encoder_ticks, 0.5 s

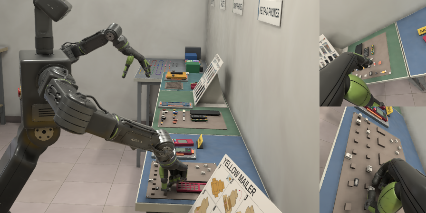R joints 64 90 -90 107 111 -36 -48, 375 -384 887, 0 0 -100, 68 73 0, 5, tips 17 33 106, 18 61 108, 6 43 74, -10 40 66, -21 39 60. L joints 85 71 -58 119 75 -89 45, 448 304 1145, 0 0 -100, -100 0 0, 96, tips 15 12 123, 21 -106 124, 4 -106 125, -13 -107 122, -28 -104 102. Torso joints 456. Base. Camera -83 -1639 1505, 31 92 -24, 95 -31 3
2779,3075,1027,3269,3313,1639,1504,5,17,33,106,18,61,108,6,43,74,-10,40,66,-21,39,60,3020,2853,1386,3407,2902,1031,2561,96,15,12,123,21,-106,124,4,-106,125,-13,-107,122,-28,-104,102,456,0,0,2048

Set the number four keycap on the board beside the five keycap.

2777,3074,1025,3267,3314,1643,1501,0,17,38,106,18,56,108,6,43,74,-10,40,66,-22,39,59,3020,2853,1386,3407,2902,1031,2561,96,15,12,123,21,-106,124,4,-106,125,-13,-107,122,-28,-104,102,456,0,0,2048
